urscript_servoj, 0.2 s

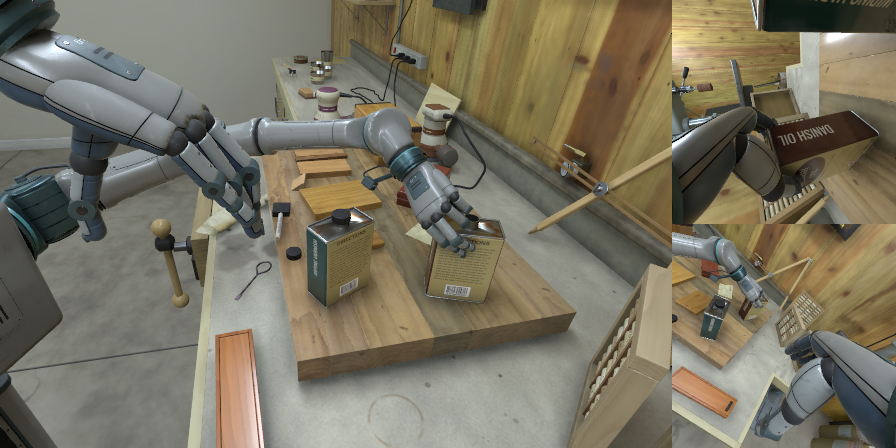R joints 151 23 71 74 -25 -93 51, 499 0 395, 0 0 -100, 88 47 0, 93, tips 15 -10 122, 21 103 119, 4 105 123, -13 105 119, -28 101 98. L joints 109 48 76 49 123 61 51, 760 347 188, 78 11 -62, -13 99 1, 50, tips 15 -12 123, 24 -77 123, 6 -77 123, -9 -30 72, -17 -31 63. Torso joints 771. Camera 676 -215 557, -19 81 -55, 97 24 2
servoj([2.6286, 0.3947, 1.2430, 1.2974, -0.4390, -1.6187, 0.8877]) # right
rq_move(0) # right
set_thumb([0.015, -0.010, 0.122]) # right
set_index([0.021, 0.103, 0.119]) # right
set_middle([0.004, 0.105, 0.123]) # right
set_ring([-0.013, 0.105, 0.119]) # right
set_little([-0.028, 0.101, 0.098]) # right
servoj([1.9006, 0.8427, 1.3278, 0.8630, 2.1515, 1.0592, 0.8890]) # left
rq_move(119) # left
set_thumb([0.015, -0.012, 0.123]) # left
set_index([0.024, -0.077, 0.123]) # left
set_middle([0.006, -0.077, 0.123]) # left
set_ring([-0.009, -0.030, 0.072]) # left
set_little([-0.017, -0.031, 0.063]) # left
set_torso([0.771])

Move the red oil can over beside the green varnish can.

servoj([1.8997, 0.8415, 1.3287, 0.8618, 2.1531, 1.0596, 0.8880]) # left
rq_move(159) # left
set_thumb([0.019, -0.051, 0.110]) # left
set_index([0.021, -0.053, 0.118]) # left
set_middle([0.005, -0.057, 0.116]) # left
set_ring([-0.009, -0.029, 0.070]) # left
set_little([-0.016, -0.030, 0.061]) # left
